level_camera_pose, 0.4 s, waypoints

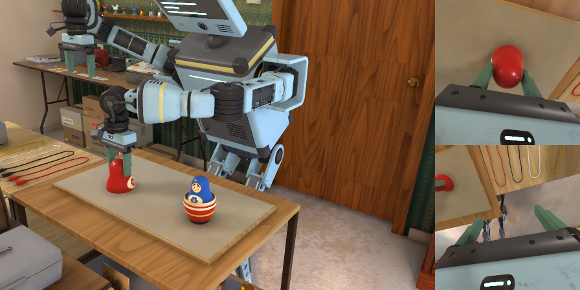R -455 244 1308, 0 100 0, -80 0 61, 110. L -273 478 1038, 0 100 0, -80 0 61, 57. Base. Camera 551, 1 35 94, 100 -3 0
R386561577500600500420500561110 L432619510500600500420500561057 B500500500

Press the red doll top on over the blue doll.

L446606500500600500420500560045
